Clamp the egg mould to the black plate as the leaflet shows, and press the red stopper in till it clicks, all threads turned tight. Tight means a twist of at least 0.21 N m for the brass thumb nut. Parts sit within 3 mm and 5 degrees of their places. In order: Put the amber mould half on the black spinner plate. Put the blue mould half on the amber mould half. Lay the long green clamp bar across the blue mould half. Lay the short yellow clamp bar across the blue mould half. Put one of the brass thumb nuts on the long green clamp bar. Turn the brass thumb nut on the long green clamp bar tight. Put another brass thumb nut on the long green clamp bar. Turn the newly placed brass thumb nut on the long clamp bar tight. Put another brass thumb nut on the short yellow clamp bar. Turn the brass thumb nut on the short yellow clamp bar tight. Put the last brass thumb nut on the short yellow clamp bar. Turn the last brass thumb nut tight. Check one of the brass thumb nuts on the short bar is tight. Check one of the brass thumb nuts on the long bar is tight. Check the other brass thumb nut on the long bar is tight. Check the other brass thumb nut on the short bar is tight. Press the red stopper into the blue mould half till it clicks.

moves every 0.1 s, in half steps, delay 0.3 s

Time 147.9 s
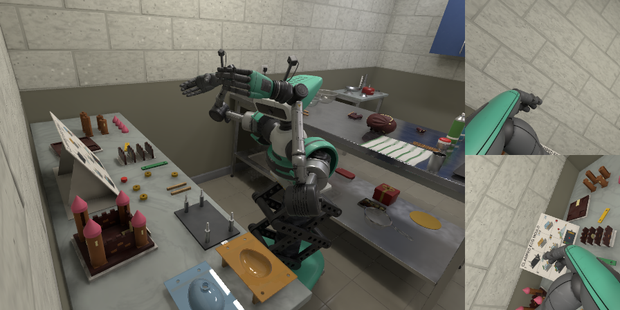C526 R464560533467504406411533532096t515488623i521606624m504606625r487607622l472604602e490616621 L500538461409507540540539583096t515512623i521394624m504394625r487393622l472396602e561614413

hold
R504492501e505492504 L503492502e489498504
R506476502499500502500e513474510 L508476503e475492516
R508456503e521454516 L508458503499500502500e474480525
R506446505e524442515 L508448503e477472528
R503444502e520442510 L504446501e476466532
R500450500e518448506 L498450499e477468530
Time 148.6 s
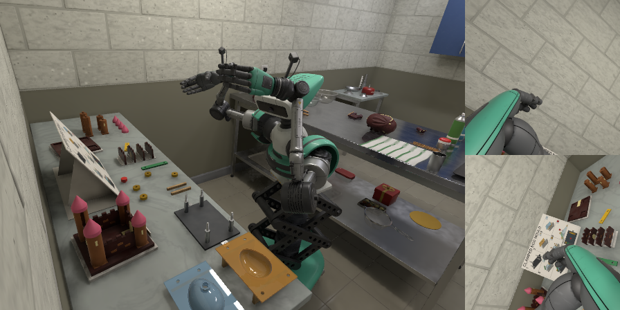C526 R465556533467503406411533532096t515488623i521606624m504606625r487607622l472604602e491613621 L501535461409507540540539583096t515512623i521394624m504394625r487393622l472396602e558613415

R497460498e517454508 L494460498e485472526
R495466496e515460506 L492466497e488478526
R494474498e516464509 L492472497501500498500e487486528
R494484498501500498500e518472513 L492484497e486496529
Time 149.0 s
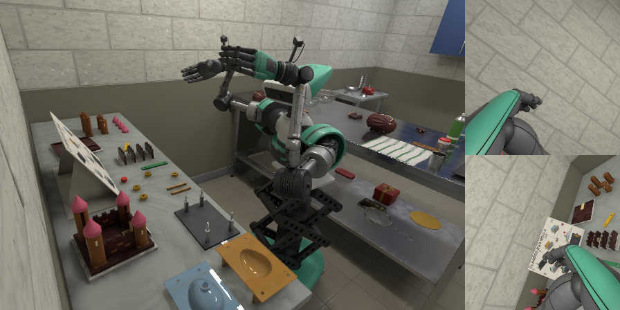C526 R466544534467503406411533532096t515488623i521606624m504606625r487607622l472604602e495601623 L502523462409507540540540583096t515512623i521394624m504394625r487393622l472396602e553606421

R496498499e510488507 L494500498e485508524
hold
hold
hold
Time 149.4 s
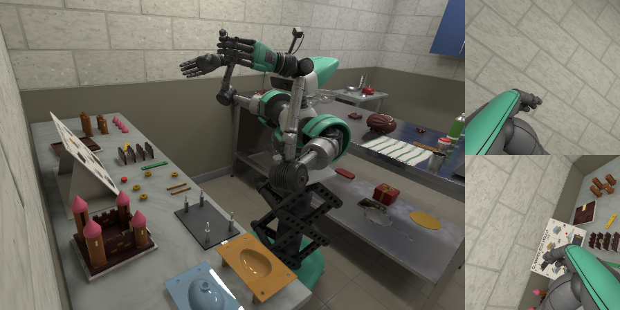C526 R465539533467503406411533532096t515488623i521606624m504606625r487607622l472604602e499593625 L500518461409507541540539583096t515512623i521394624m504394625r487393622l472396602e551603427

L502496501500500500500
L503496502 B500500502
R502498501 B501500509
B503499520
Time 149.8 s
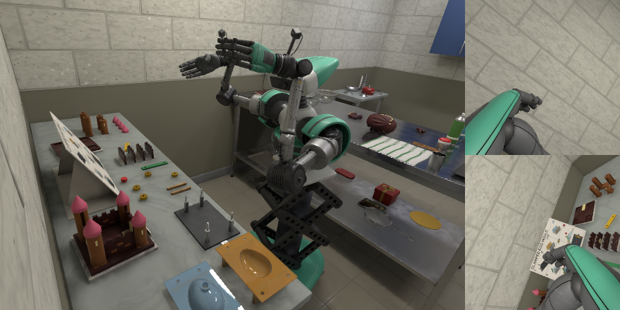C526 R464540533467504406411533532096t515488623i521606624m504606625r487607622l472604602e499593626 L500519461409507540540539583096t515512623i521394624m504394625r487393622l472396602e550604428

B504498532
B505498542
B507498552
B508497560
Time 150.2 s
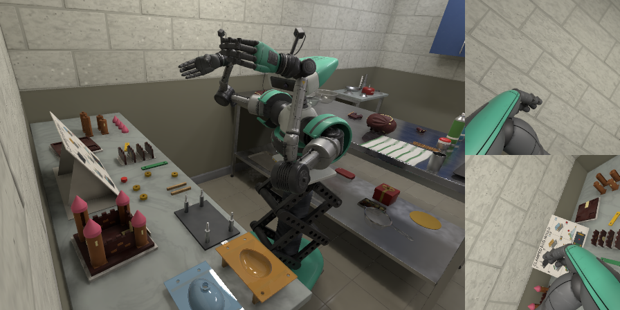C526 R464540528471504404410533528096t515488623i521606624m504606625r487607622l472604602e496593623 L503518457407507536536539585096t515512623i521394624m504394625r487393622l472396602e552604427

B509497567
B509497572
B510497576
B510497578
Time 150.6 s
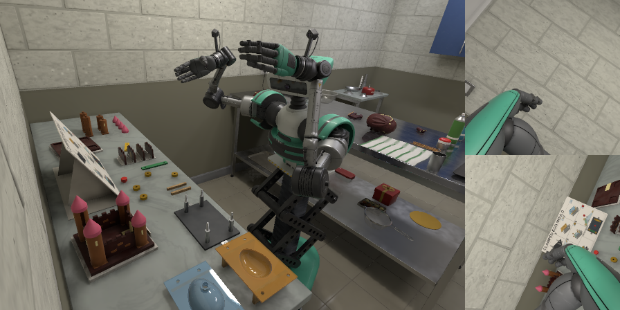C526 R464540506487504401407533513096t515488623i521606624m504606625r487607622l472604602e481593607 L514518443402507521522539590096t515512623i521394624m504394625r487393622l472396602e567604422

B510497579
B510497577
B510497574
B509497570
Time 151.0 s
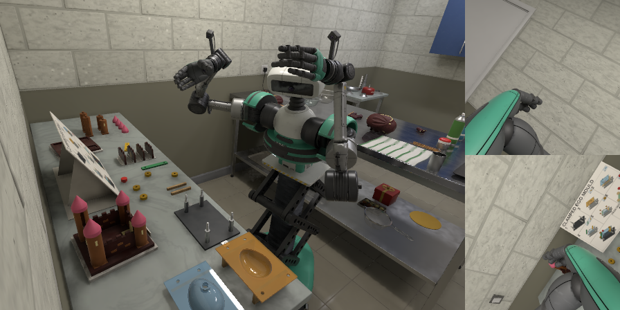C526 R471540477510504401406533491096t515488623i521606624m504606625r487607622l472604602e465593580 L534518427400507498501539592096t515512623i521394624m504394625r487393622l472396602e589604419

B508497564
B507498556
B506498547
B505498537
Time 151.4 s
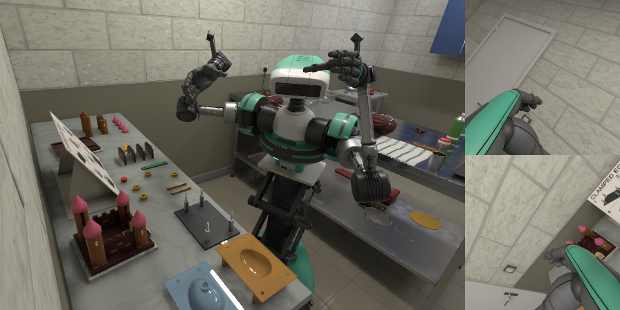C526 R483540451532504405410533471096t515488623i521606624m504606625r487607622l472604602e455593549 L556518416403507476480539590096t515512623i521394624m504394625r487393622l472396602e612604421

B504498526
B502499515
hold
hold
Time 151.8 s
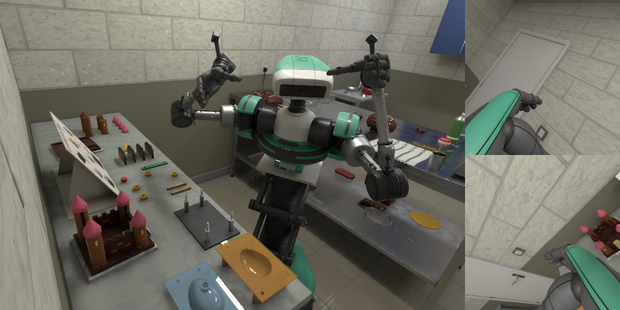C526 R494540437544504410415533460096t515488623i521606624m504606625r487607622l472604602e452593529 L570518412407507463469539587096t515512623i521394624m504394625r487393622l472396602e627604424

hold
hold
hold
hold
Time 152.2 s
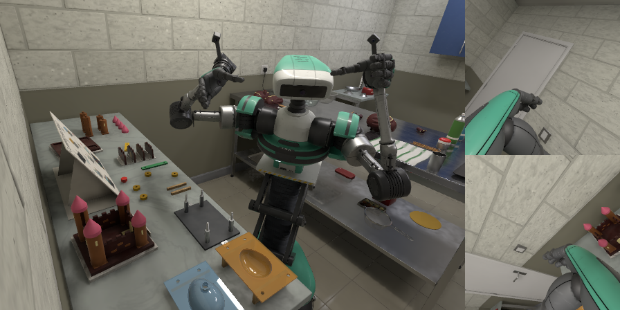C526 R495540436546504411416533458096t515488623i521606624m504606625r487607622l472604602e451593525 L571518412408507462467539586096t515512623i521394624m504394625r487393622l472396602e629604425

Li501500500r500505501
Lm501500500r500528499l501515506
Li502500500m502500500r501560478l505546502
Lr502558452l507563477
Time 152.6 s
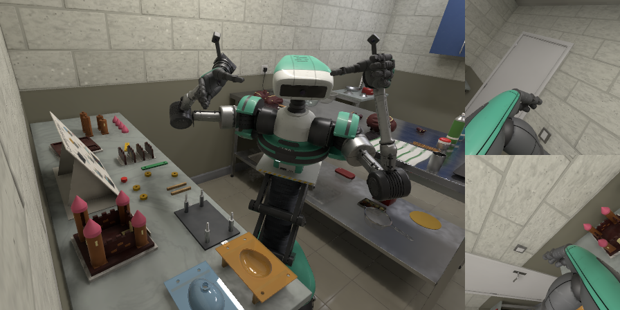C526 R495540436546504411416533458096t515488623i521606624m504606625r487607622l472604602e451593525 L571518412408507462467539586096t515512623i521394624m504394625r487393622l472396602e629604425

Lr504533448l506547454
Lr502508467l504518458
Ll500500480
Lr500500498l501500496
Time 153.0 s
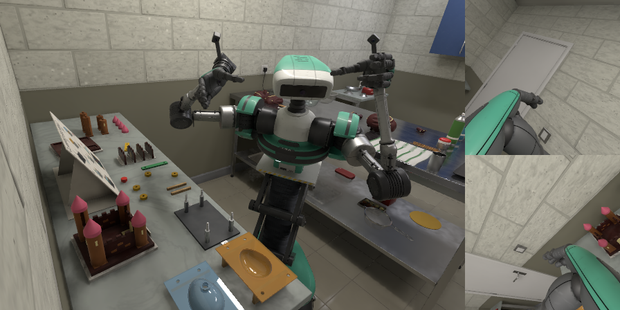C526 R495540436546504411416533458096t515488623i521606624m504606625r487607622l472604602e451593525 L571518412408507462467539586096t515512623i523395624m506394625r490458587l477455593e629604425

L499506502502504497500t500496501i500507501m500504500r500500499l500500497
L493520502506518489500t500490501i500513501m500510500
L489536502510530483500t500489501i501514501m500512500l500499498
L487548500512538477500t500487500i501512500m500512500
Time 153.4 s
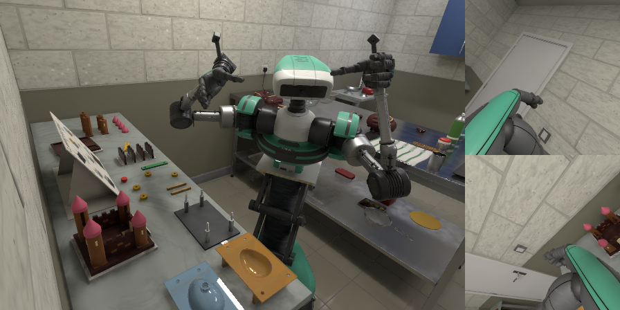C526 R495540436546504411416533458096t515488623i521606624m504606625r487607622l472604602e451593525 L571518412408507462468539586096t515512623i523395624m506394625r490460567l479462562e629604425

L486554502513544472500t500488500i500511500m500512500
L486556502512548471500t500487500i500511500m500512500
L484556501510550473500t500487500i500511500m500512500
L483558500508550473500t500488500i500512500m500512500
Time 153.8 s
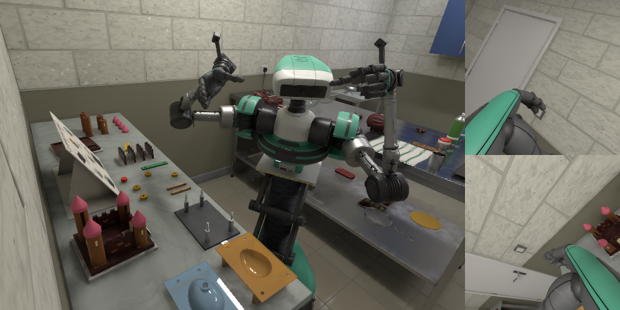C526 R495540436546504411416533458096t515488623i521606624m504606625r487607622l472604602e451593525 L569528413404523485494535594073t515498624i524412626m506408625r490460566l479461560e629607426

L483556500505550474500t500490500i500512500m500512500
L483556500503550472500t500491500i500506500m500512500e497500500
L483554500502550471500t500492500i500505500m500505500e511492498
L484552501499550472500t500497500m500504500e524482498
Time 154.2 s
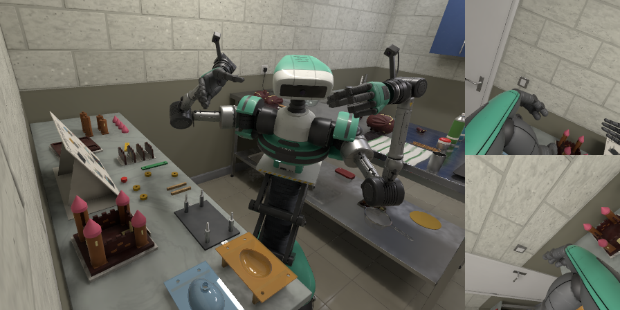C526 R495540436546504411416533458096t515488623i521606624m504606625r487607622l472604602e451593525 L565541415412543522535525590043t515483624i524427626m506424625r490460566l479461560e627612427

L486552499498550473500t500497500e530474497
L484552498496550475500t500495499i500504499m500504499r500500499l500500499e518470496
L483552500495550476500t500499500i500500499m501501500r500499500l501500500e508466496
L482550501492550477500t500499500i500499500e504458495
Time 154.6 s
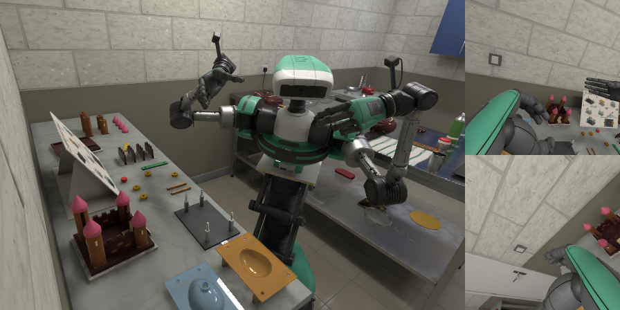C526 R495540436546504411416533458096t515488623i521606624m504606625r487607622l472604602e451593525 L563554416438559552571513570027t515475624i524433626m506432625r490460566l479461560e629610426

L482550501491550476500e498452496
L482550501490550477500e488450496
L483548502488550479500e480450497
L483550502486550479500e474450498
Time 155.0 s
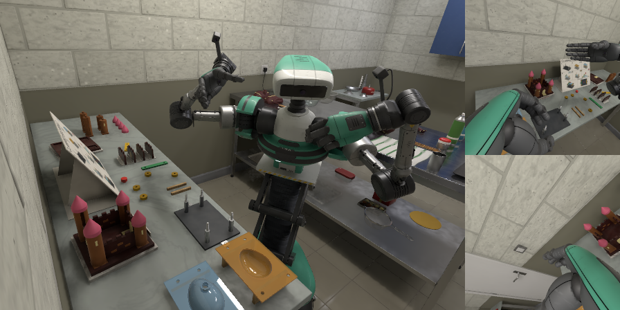C526 R495540436546504411416533458096t515488623i521606624m504606625r487607622l472604602e451593525 L561566416473570566593500538024t515473624i524434625m507434625r490459566l479461560e632603426

L483550502484550481500e466454499
L482548504483552482500e465450504
L484548505482552484500e468442506
L485546506479552484500e473434512
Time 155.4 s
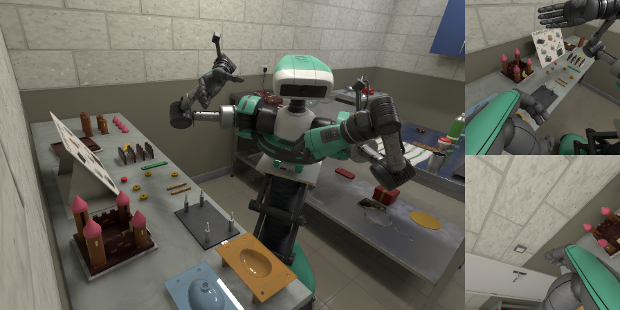C526 R495540436545504411415533458096t515488623i521606624m504606625r487607622l472604602e451593525 L559577416511577563599486501024t515472624i524433625m507434625r490459566l479461560e628592425

L486546505479552484500e470436517
Re499502502 L488546503480550487500e467444518
L488548503478550489500e465454516
L490548503478552489500e466476512
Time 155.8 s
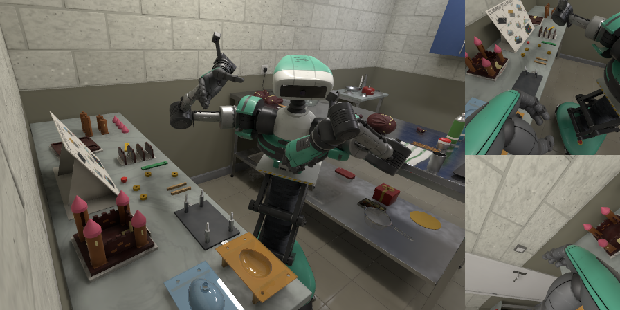C526 R495540436546504411416533458096t515488623i521606624m504606625r487607622l472604602e451593525 L557588417542581542590472466024t515472624i524433625m507434625r490459566l479461560e621580426

L492546504479552492500e471482508
L491546506478552493500e482478511
L492544504476552495500e488472513
L493544502478554496500e496478512
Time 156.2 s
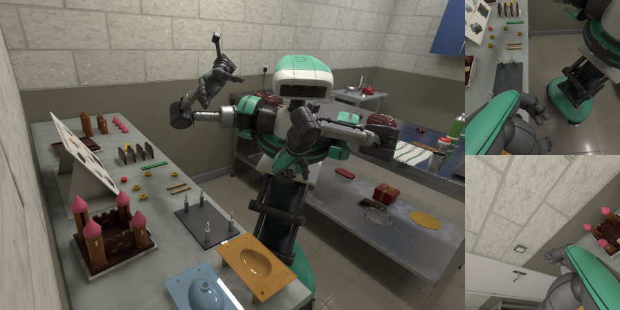C526 R495540436546504411416533458096t515488623i521606624m504606625r487607622l472604602e451593525 L555598416559580510568457440024t515472624i524433625m507434625r490459566l479461560e613570430

L495542504478554499500e502484507
L496544502477552500500
L497540500477552500500
L497540500478552503500
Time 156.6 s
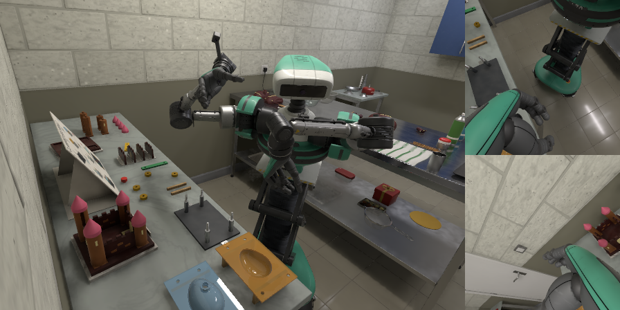C526 R495540436546504411416533458096t515488623i521606624m504606625r487607622l472604602e452593525 L554608415558577473539444427024t515472624i524433625m507434625r490459566l479461560e610565433

L498540499479552504500
L501540498481552506500
L500540497480552507500e535500496
L501540496480552510500
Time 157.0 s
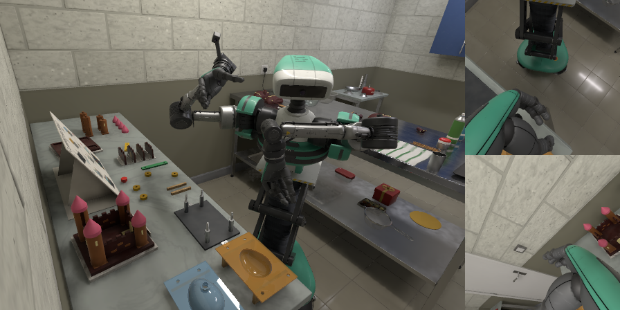C526 R495540436546504411416533458096t515488623i521606624m504606625r487607622l472604602e452593525 L552617414540570440510432427024t515472624i524433625m507434625r490459566l479461560e613565432

L502538494480552510500
L503540492482552511500e553528490
L503538490483552512500e559530491
L501538488485552514500e562526497
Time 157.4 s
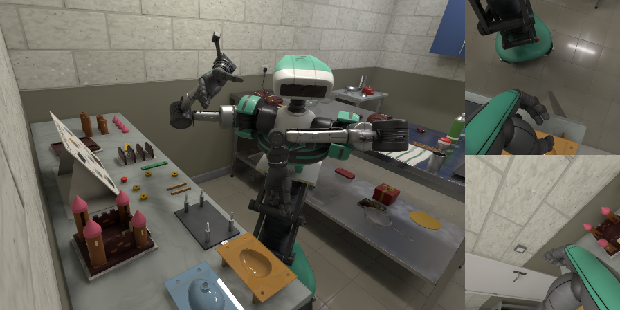C526 R495540436546504411416533458096t515488623i521606624m504606625r487607622l472604602e451593525 L551626412508561421488422439024t515472624i524433625m507434625r490459566l479461560e620566431

L502538487485552514500
L504540485486552515500
L504538485488552516500
L503538482488552516500
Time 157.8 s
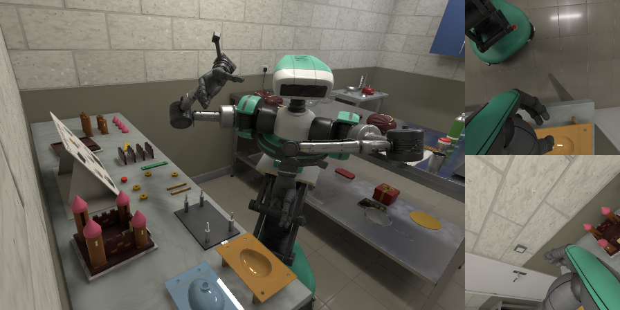C526 R495540436546504411416533458096t515488623i521606624m504606625r487607622l472604602e451593525 L550634410470549418475413457024t515472624i524433625m507434625r490459566l479461560e632571429

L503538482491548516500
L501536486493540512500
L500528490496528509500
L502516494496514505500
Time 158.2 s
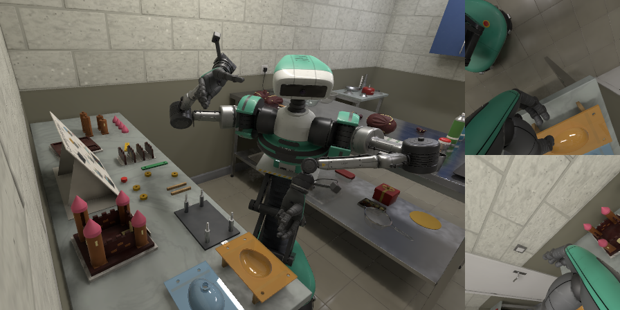C526 R495540436546504411416533458096t515488623i521606624m504606625r487607622l472604602e451593525 L549642407435537433473407475024t515472624i524433625m507434625r490459566l479461560e648580431

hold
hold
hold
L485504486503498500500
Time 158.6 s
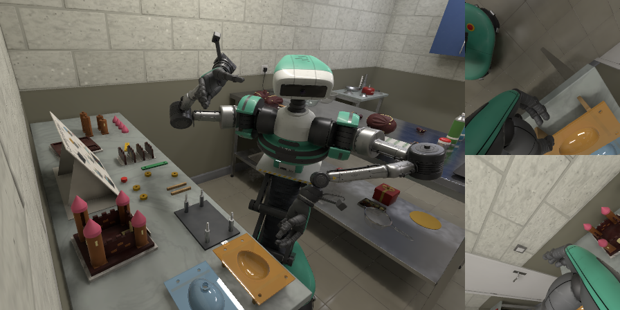C526 R495540436546504411416533458096t515488623i521606624m504606625r487607622l472604602e451593525 L548647406422530445475405483024t515472624i524433625m507434625r490459566l479461560e656586433

L470510470
L458516456503496500500e451494478
L453520450
L451518448502496501500
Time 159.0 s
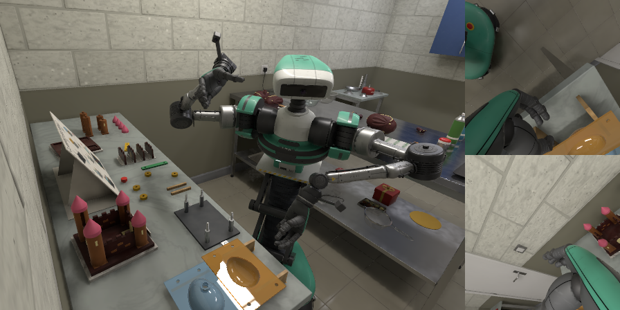C526 R495540436546504411415533458096t515488623i521606624m504606625r487607622l472604602e451593525 L546647404423531444475405481024t515472624i524433625m507434625r490459566l479461560e655586433

L454512455
L461504466
L471500476
L484498488
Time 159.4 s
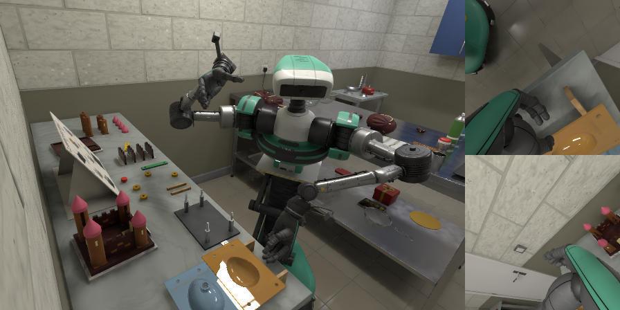C526 R495540436545504411416533458096t515488623i521606624m504606625r487607622l472604602e451593525 L536652393424532443476405479024t515472624i524433625m507434625r490459566l479461560e643586428

L495500496
hold
hold
hold
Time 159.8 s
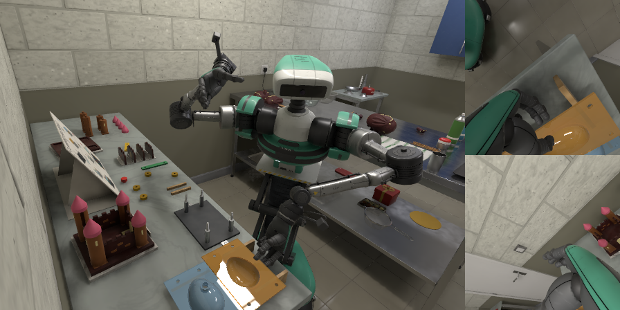C526 R495540436546504411416533458096t515488623i521606624m504606625r487607622l472604602e452593525 L530652388424532443476405480024t515472624i524433625m507434625r490459566l479461560e636587426

hold
Lt500495500i500505500m500505500
hold
Li500506500m500506500
Lt500496500i500506500m500506500
Lt500496500i500506500m500506500
Lt500496500i500506500m500506500
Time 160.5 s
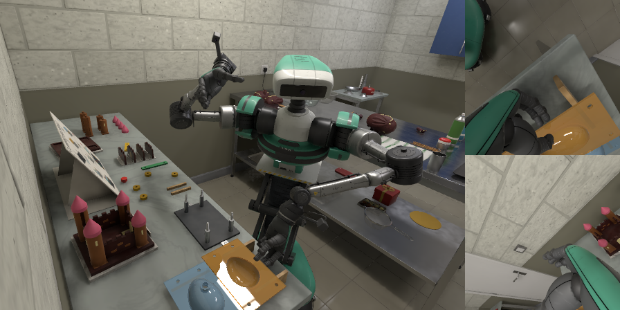C526 R495540436546504411416533458096t515488623i521606624m504606625r487607622l472604602e452593525 L530652388424532443476405480017t515469624i524437626m507437625r490459566l479461560e636587426

Lt500496500i500506500m500506500
Lt500496500i500506500m500505500
Lt500499500i500503499m499502499
Lt502480492i497510495m498510494r500500498l500500499
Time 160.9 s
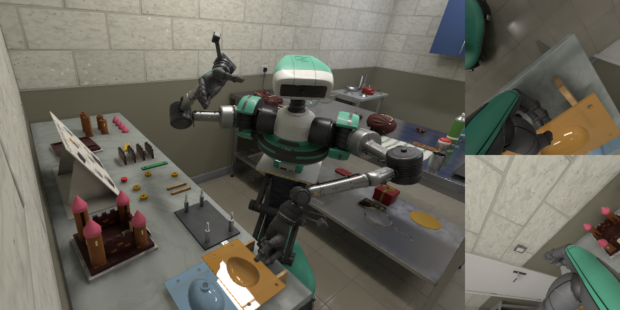C526 R495540436546504411416533458096t515488623i521606624m504606625r487607622l472604602e451593525 L530652388424532443476405480006t515464624i524444626m507444626r490459566l479461560e636587426

Lt505462479i495518490m498518488r500500497l500500497
Lt508451466i493524486m498524483
Lt508454467r500500497l501500497
Li494526485m498525483r500500497l501500497
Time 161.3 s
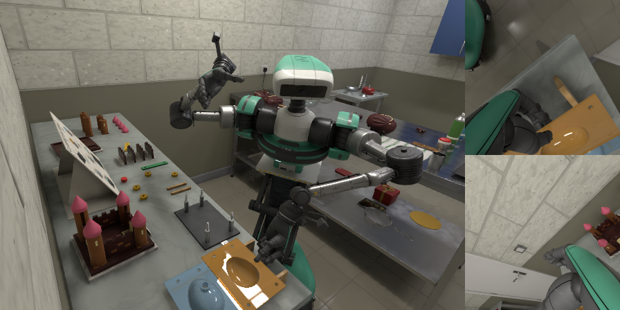C526 R495540436546504411416533458096t515488623i521606624m504606625r487607622l472604602e452593525 L530652388424531443476405480000t515463625i524448625m506448625r490459566l479461560e636587426

Lt508455468
Lr500500497l500500498
hold
L500496500499500502500r500500497l500500498
L500494500495500506500
L502492501492500511500
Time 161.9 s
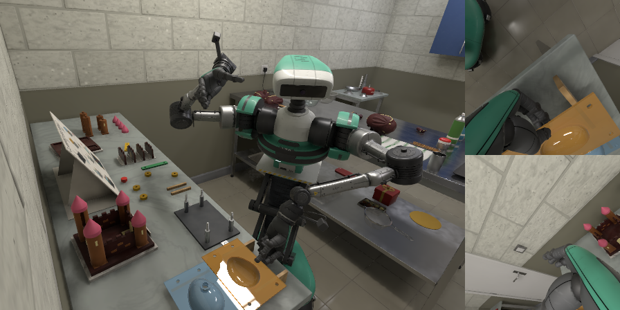C526 R495540436546504411416533458096t515488623i521606624m504606625r487607622l472604602e451593525 L530652388424531443476405480000t515460623i524448625m506448625r491460561l479461554e636587426

L502488501488500513500r499499498l500499499
L502484501485500516500
L500484500483500520500
L500486500484500521500
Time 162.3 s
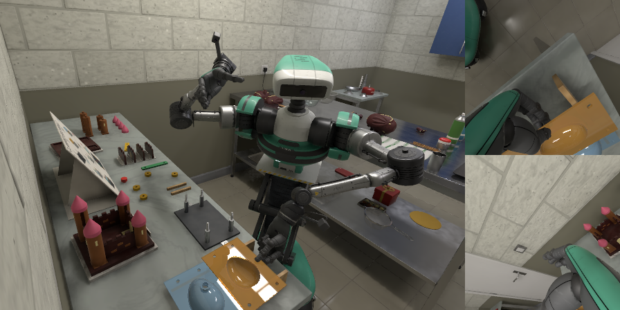C526 R495540436546504411416533458096t515488623i521606624m504606625r487607622l472604602e451593525 L530651388423526442480404482000t515460623i524448625m506448625r491460558l479461553e638588427

L502486501487500518500r500498499l500499499
L502488501492500511500
L502494501495500506500
hold
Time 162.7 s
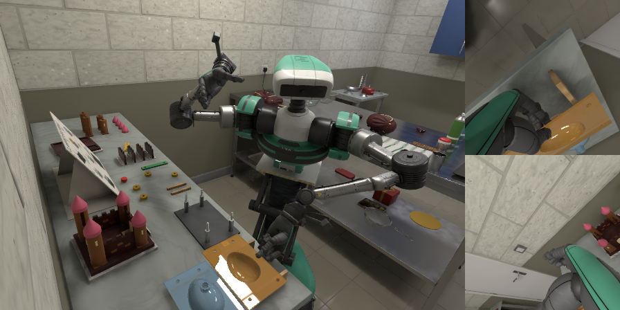C526 R495540436546504411416533458096t515488623i521606624m504606625r487607622l472604602e452593525 L530647388421509440493400493000t515460623i524448625m506448625r490459557l479460552e642592427

hold
L500498500
L498484503
L495460506
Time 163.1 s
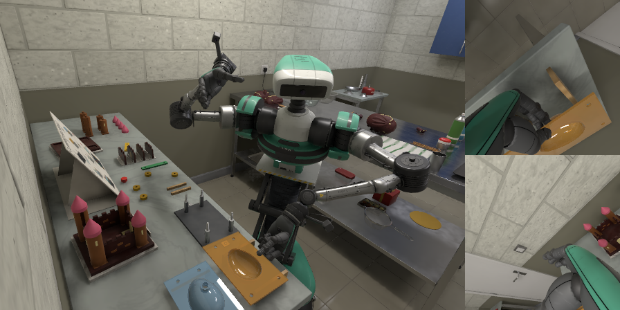C526 R495540436546504411416533458096t515488623i521606624m504606625r487607622l472604602e451593525 L530646388421502439499400497000t515460623i524448625m506448625r490457556l478459551e645594428

L489444522e494464501
L477438540500500497500e484462498
L467444558e474470495
L460456570501502498500
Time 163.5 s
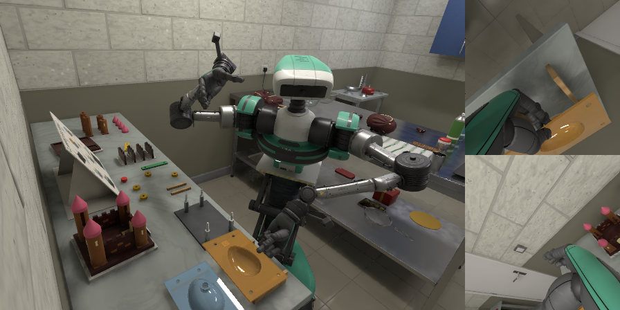C526 R495540436546504411416533458096t515488623i521606624m504606625r487607622l472604602e451593525 L530642389421502439499400497000t516460623i524448625m506448625r490457556l478459551e645592428

L456468579501502498500
L453478582501502498500
L453484582501502498500
L453486582501502498500
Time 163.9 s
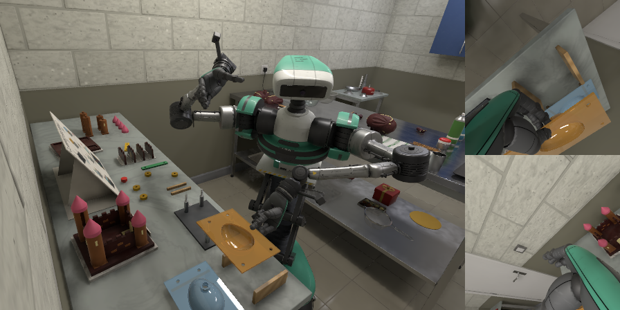C526 R495540436546504411416533458096t515488623i521606624m504606625r487607622l472604602e451593525 L524631400420504440497400497000t516460623i524448625m506448625r490457556l478459551e640585427

L453490582502502497500
L452494584
L454498585501502498500e421486509
L454500585500502497500
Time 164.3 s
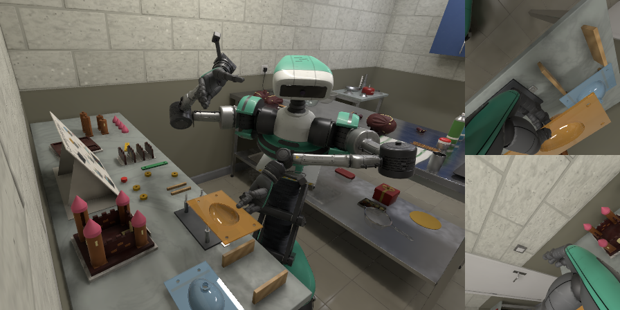C526 R495540436546504411416533458096t515488623i521606624m504606625r487607622l472604602e452593525 L514627418420506441495400496000t516460623i524448625m506448625r490457556l478459551e627582426

L456506579500502497500
L462518571502502497500
L471526556
L481532536
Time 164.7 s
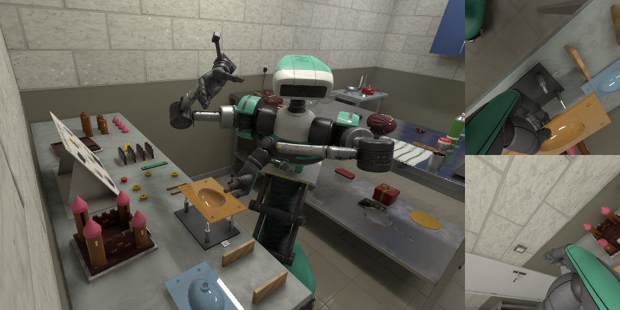C526 R495540436546504411416533458096t515488623i521606624m504606625r487607622l472604602e452593525 L504627437419509442492400495000t516460623i524448625m506448625r490457556l478459551e610580428

L491528518
L498514506
Lt506455469l500499500
hold
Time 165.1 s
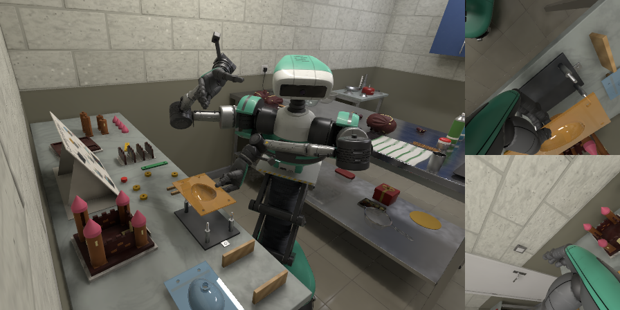C526 R494540436546504411416533458096t515488623i521606624m504606625r487607622l472604602e451593525 L498632449419511442491401494000t516460623i524448625m506448625r490457556l478459551e597582431

hold
L508514496
L517528490498498499500
L520532490
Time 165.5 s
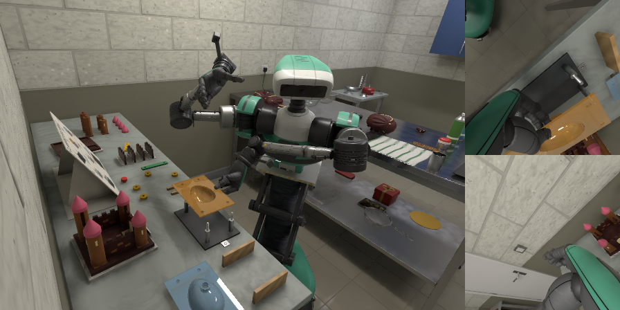C526 R495540436546504411416533458096t515488623i521606624m504606625r487607622l472604602e451593525 L497634450419511442491401495000t515460623i524448625m506448625r490457556l478458551e596583431

L518526493500498500500
L511514496
L504504498499498502500
hold
